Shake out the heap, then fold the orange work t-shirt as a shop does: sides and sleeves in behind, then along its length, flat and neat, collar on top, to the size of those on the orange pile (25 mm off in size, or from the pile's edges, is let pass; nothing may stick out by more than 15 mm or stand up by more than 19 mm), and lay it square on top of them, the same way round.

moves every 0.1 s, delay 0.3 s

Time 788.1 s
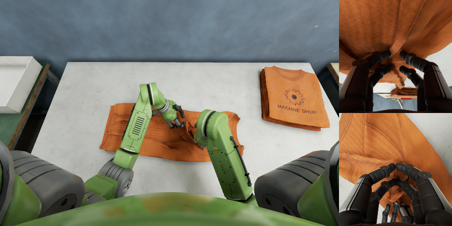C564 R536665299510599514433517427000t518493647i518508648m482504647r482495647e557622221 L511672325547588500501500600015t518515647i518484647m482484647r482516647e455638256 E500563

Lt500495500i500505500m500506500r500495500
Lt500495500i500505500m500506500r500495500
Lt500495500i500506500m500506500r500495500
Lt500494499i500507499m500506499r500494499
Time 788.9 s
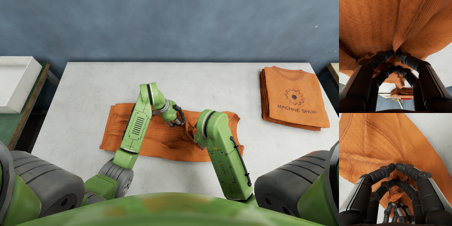C564 R536665299510599514433517427000t518493647i518508648m482504647r482495647e557622221 L511672325547588500501500600001t518507648i518490649m482495648r482507648e455638256 E500563

Lt500464474i500549461m500547459r500455461
Lt500464475m500546461
Li500549462r500456463
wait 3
L500497502
L500495505
L500494506
L501494506
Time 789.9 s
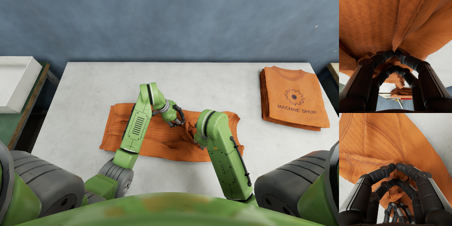C564 R536665299510599514433517427000t518493647i518508648m482504647r482495647e557622221 L511672325547588500501500600000t519505648i518490648m482496648r482505647e455638256 E500563

L501494506
L500495506
L500496506
L501497507
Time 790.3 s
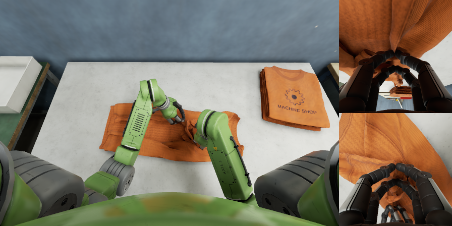C564 R536665299510599514433517427000t518493647i518508648m482504647r482495647e557622221 L511669328547588500501500600000t519505648i518490648m482496648r482505647e456637258 E500563

L501498508
L501498508
Rt501533477 L501498509
Ri500452463 L501499508
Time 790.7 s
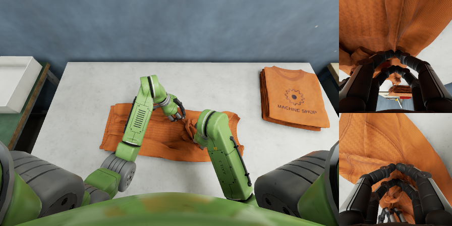C564 R536665299509599513433516427000t518494647i518509648m482504647r482495647e557622221 L512668331547588500501500600000t519505648i518490648m482496648r482505647e457636262 E500563

R501500502501499499500 L501500505
R500500501i500453464
hold
hold
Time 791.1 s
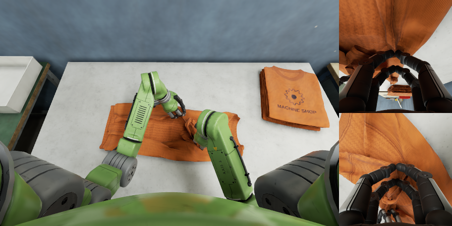C564 R536665299510599514433517428000t517494647i518508647m482504647r482495647e557622222 L512667334547588500501500600000t519505648i518490648m482496648r482505647e458636265 E500563

hold
Ri500453463
hold
Ri500456465
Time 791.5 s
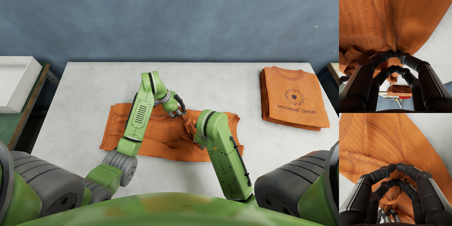C564 R536665299510599514433517427000t518494647i518508647m482504647r482495647e558622221 L512667334547588500501500600000t519505648i518490648m482496648r482505647e458635265 E500563

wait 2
Rt501526483i500461472m500462471r500538472
hold
Rt500527483i500461471m500462470r500538471
Rt500523485i500465475m500466474r500534475
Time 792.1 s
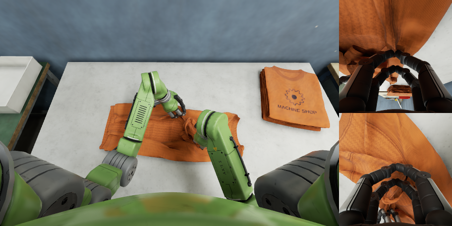C564 R536665299510599514433517427000t518496646i518505647m482504647r482495647e558622221 L512668334547588500501500600000t519505648i518490648m482496648r482505647e458635265 E500563

Rt500518489i500472482m500473481r500527482
Rt500513492i500479488m500480487r500520487
Rt500507496i500487493m500488493r500512493
Rt500500499i500497498m500498498r500502498
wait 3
R504500498500499500500
R508500497500497499500
R510500496500496499500e498503493 Le500499500
R509500496500496499500e497504494
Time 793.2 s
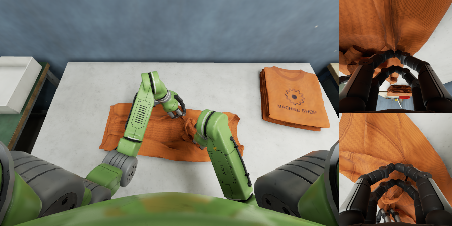C564 R536665299510599514434517427000t518493646i518506646m482506646r482493646e558622221 L512668334547588500501500600000t519505648i518490648m482496648r482505647e458635265 E500563

R509501496500496500500e497504494 Le500499500
R510501497499496499500e496502494
R510500497499497499500i500497499e496502495
R509500497500497499500e496502494 Le500500500
